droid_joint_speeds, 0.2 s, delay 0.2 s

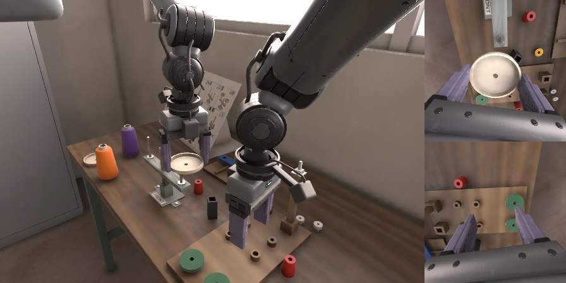R joints 77 70 -122 123 -53 -26 33, 273 -340 162, 0 0 -100, -98 -21 0, 66. L joints 78 -14 -113 91 -71 -11 93, 277 -121 194, 0 0 -100, 98 -22 0, 81. Torso joints 553. Base. Camera -9 -592 528, 54 70 -46, 80 -61 1

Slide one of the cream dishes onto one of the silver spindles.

[0.00, -0.01, 0.00, 0.00, 0.00, 0.00, 0.01, 0.30, 0.00, 0.01, 0.00, 0.01, 0.00, 0.00, 0.00, 0.25, 0.000, 0.000, 0.000, 0.00]
